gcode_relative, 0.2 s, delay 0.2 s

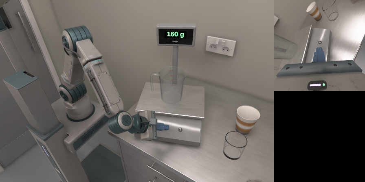R 113 -537 116, 72 -39 -57, -68 -53 -51, 0. Camera -380 -840 778, 59 52 -62, 60 -79 -9

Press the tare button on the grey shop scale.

G91 G1 X17.3 Y-18.4 Z-6.3 A0.0 B0.0 C0.0 S0.5
